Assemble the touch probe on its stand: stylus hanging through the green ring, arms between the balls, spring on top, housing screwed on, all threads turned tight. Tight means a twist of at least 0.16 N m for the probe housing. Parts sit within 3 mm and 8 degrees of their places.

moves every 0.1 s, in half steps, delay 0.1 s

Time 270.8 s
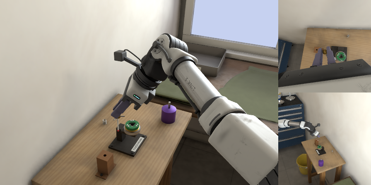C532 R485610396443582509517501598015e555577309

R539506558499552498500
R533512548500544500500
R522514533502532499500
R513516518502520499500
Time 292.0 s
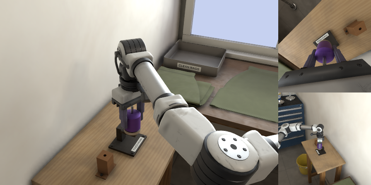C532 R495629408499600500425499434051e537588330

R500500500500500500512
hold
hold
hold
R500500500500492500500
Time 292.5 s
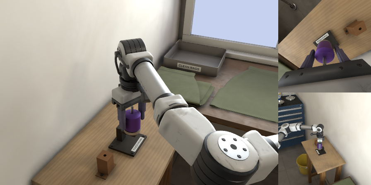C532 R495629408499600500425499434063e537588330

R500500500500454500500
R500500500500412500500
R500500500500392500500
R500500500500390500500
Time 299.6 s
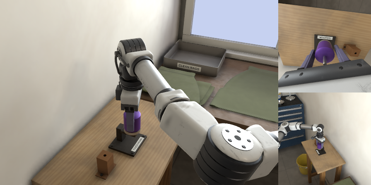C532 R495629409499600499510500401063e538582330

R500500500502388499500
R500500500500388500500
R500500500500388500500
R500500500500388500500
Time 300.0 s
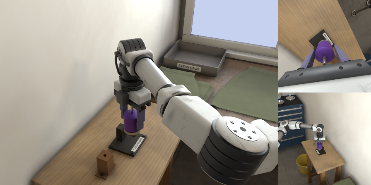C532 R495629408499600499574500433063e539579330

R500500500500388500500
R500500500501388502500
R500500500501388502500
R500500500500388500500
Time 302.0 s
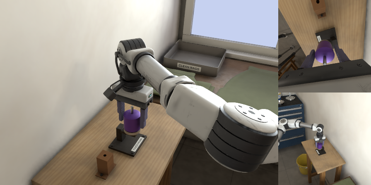C532 R495629408499600500412500547061e541572330

R500500500500572500490
R500500500500602500490
R500500500500612500490
R500500500500614500500
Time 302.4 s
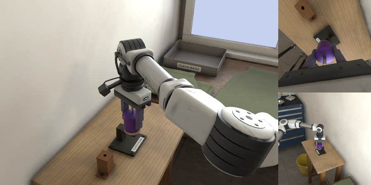C532 R495629408499600500440500580051e540575330

R500500500500614500500
R500500500500614500500
R500500500500614500500
R500500500500614500500
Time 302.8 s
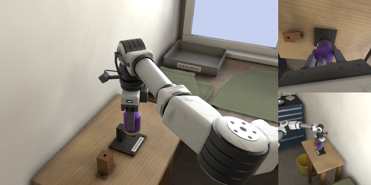C532 R495629408500600500520500598051e539580330

R500500500500614500500
R500500500500614500500
R500500500500614500500
R500500500500614500500
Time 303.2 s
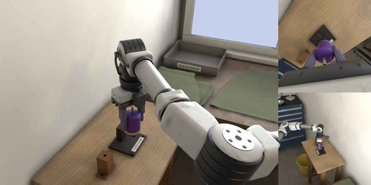C532 R495630408500600500587500550051e538584330

R500500500500614500500
R500500500500614500500e500498500
R500500500500614500500e502492499
R500500500500614500500
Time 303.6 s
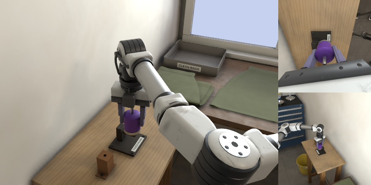C532 R495630408500600500595500468051e537586330

R500500500500614500500
R500500500500614500500
R500500500500614500500e503488498
R500500500500614500500e505480497
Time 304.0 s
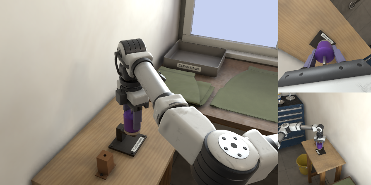C532 R495630408500600500539500408051e537587330

R500500500500614500500
R500500500500614500500
R500500500500614500500
R500500500500590500500
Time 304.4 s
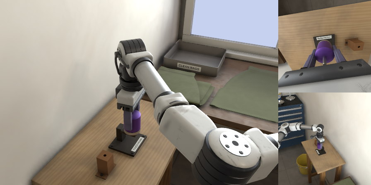C532 R495630408499600500457499410051e537586330

R500500500500544500500
hold
hold
R500498500500500500512
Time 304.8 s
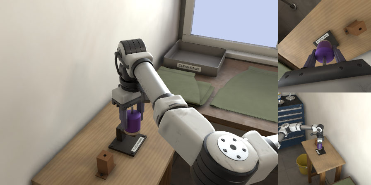C532 R495630408499600500425499434051e537588330

hold
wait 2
R500500500
hold
R500502500500492500500
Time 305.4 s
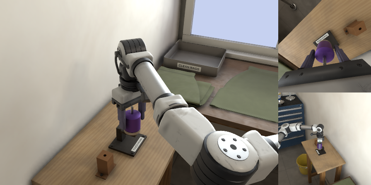C532 R495629408499600500425499434063e537588330

R500500500500454500500
R500500500500412500500
R500500500500392500500
R500500500500390500500
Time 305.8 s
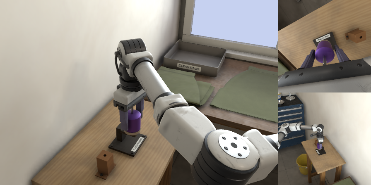C532 R495630409499600500460499408063e537586330

R500500500500388500500
R500500500500388500500
R500500500500388500500
R500500500500388500500
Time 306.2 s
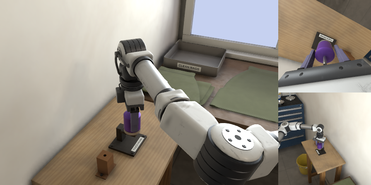C532 R495630409499600499531500405063e538583330

R500500500501388502500
R500500500501388502500
R500500500502388499500
R500498500502388499500
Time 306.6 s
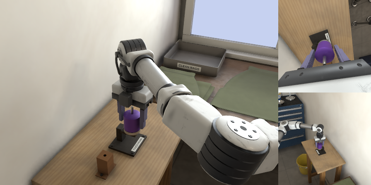C532 R495630409499600500595501468063e540577330

R500500500500388500500
R500500500500388500500
R501500502500388500500
R500500500500388500500
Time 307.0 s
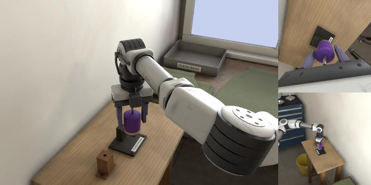C532 R495630409499600500587501549063e541572331

R500500500500390500500e501502497
R500500500500388500500e498510497
R500502500500388500500
R500500500500388500500e500502500
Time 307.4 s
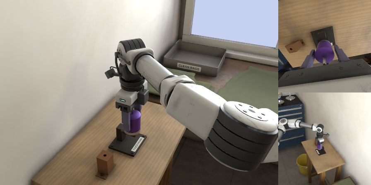C532 R495630408500600500533500594063e541572331

R502498499500388500500e499506498
R500500500500388500500
R500500500500388500500e500500500
R500500500500396500500e497508499
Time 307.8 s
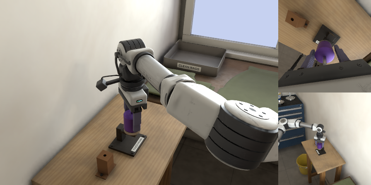C532 R495630408499600500453500588063e542570331

R500500500500428500500
R500500500500464500460
R500500500500484500460
R500500500500492500460
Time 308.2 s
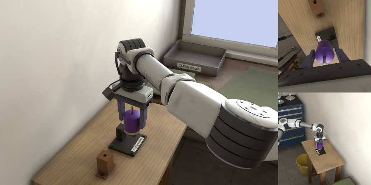C532 R495629409499600500414499551063e542570331

R500500500500496500500
R500500500500506500500
R500500500500546500460
R500500500500590500490
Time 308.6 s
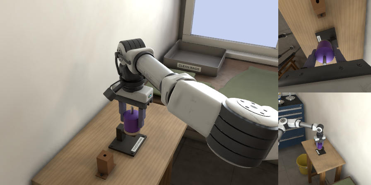C532 R495630409499600500413500549051e542570331

R500500500500610500490
R500500500500614500490
R500500500500614500500
R500500500500614500500
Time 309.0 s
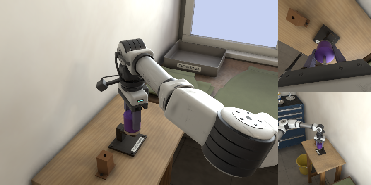C532 R495630408500600500468500595051e540575330

R500500500500614500500
R500500500500614500500
R500500500500614500500
R500500500500614500500
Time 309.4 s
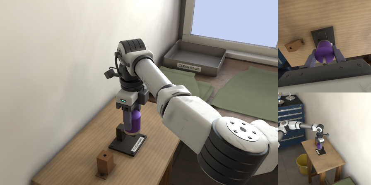C532 R495630408500600500550500587051e539580330

R500500500500614500500
R500500500500614500500
R500500500500614500500
R500500500500614500500
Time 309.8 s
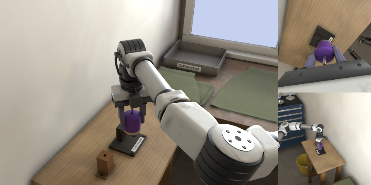C532 R495630408500600500598500521051e538584330

R500500500500614500500
R501500502500614500500e500500500
R501500502500614500500e503488498
R501500502500614500500
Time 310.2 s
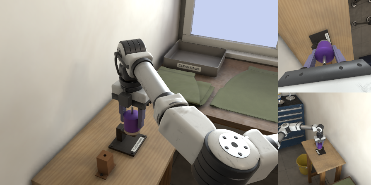C532 R495630408500600500574500432051e538585330

R500500500500614500500
R500500500500614500500
R501500502500614500500e500498500
R501500502500614500500e505480497
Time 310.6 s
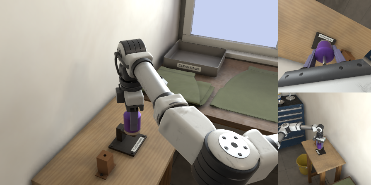C532 R495630408499600500509500400051e537587330

R500500500500614500500
R502500499500606500500
R502500499500568500500
R502500499500526500500
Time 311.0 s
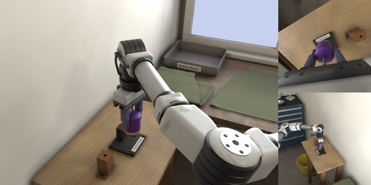C532 R495630409499600500433499426051e537586330

hold
hold
R500500500500500500512
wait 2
R502500499500498500500
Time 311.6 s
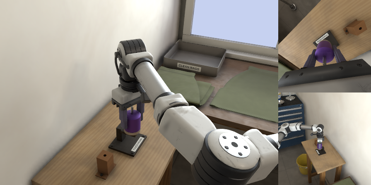C532 R495630409499600500425499434051e537587330

hold
hold
R500500500500492500500
R500500500500454500500
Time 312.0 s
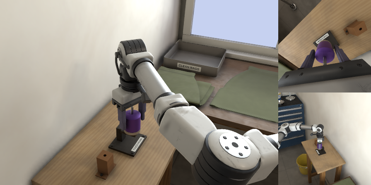C532 R495630408499600500425499434063e537587330

R500500500500412500500
R500500500500392500500
R498500501500390500500
R498500501500388500500
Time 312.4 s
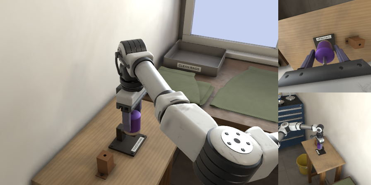C532 R496630408499600499470499405063e538584330

R500500500500388500500
R500500500501388502500
R500498500501388502500
R502500499502388499500
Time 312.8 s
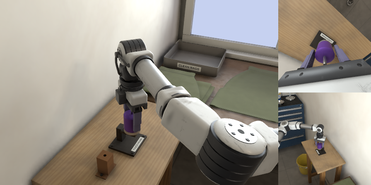C532 R495630409499600499550500413063e539580330

R500500500502388499500
R500500500500388500500
R500500500500388500500
R500500500500388500500
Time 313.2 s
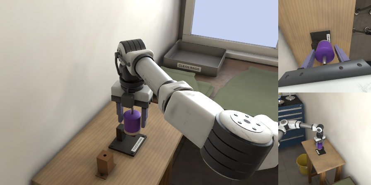C532 R495630408499600500598501478063e540575330

R500500500500388500500
R500500500500388500500e501494502
R500500500501388502500e499506498
R500500500501388502500
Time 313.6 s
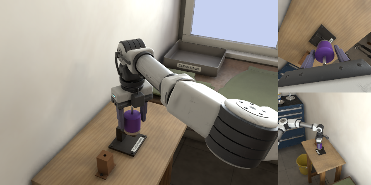C532 R495630408499600499582501558063e541571331

R500500500500390500500e500498500
R500500500500390500500e497506499
R500502500500388500500
R500500500500388500500e502498499
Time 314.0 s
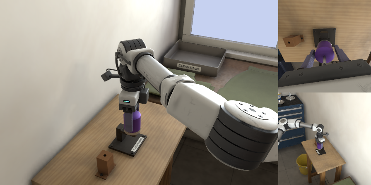C532 R495630408499600500513501599063e541571330

R501498502500388500500e499506498
R500500500500388500500
R500500500500394500500e499506498
R500498500500428500500e495518496
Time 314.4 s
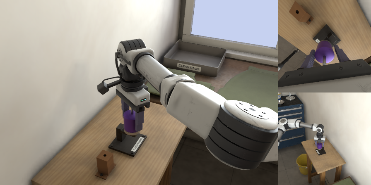C532 R495630408499600499436500577063e542570331

R500500500500466500460
R500500500500484500460
R500500500500490500460
R500500500500496500460
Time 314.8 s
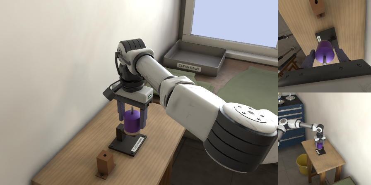C532 R495630408499600500413500549058e541572330

R500500500500508500490
R500500500500548500490
R500500500500592500490
R500500500500614500500
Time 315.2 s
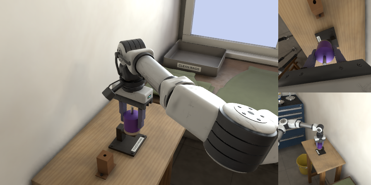C532 R495630409499600500425500567051e540574330

R500500500500618500500
R500500500500618500500
R500500500500618500500
R500500500500620500500
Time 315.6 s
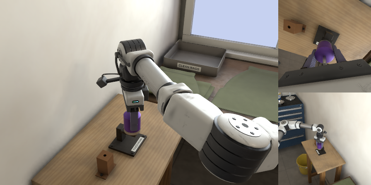C532 R495630408499600500492500600051e539578330

R500500500500620500500
R500500500500618500500
R500500500500618500500
R500500500500618500500
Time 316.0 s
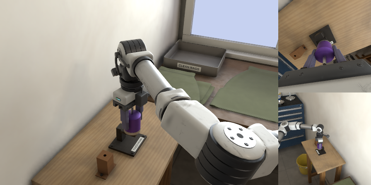C532 R495630408499600500572501570051e538583330

R500500500500618500500
R500500500500620500500
R501500502500620500500
R501500502500618500500e502492499
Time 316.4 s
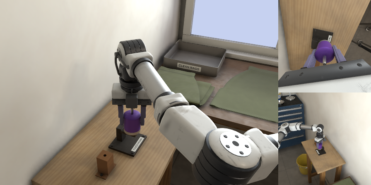C532 R495630408500600500599500489051e537586330

R501500502500618500500
R500500500500618500500
R500500500500616500500
R501500502500602500500
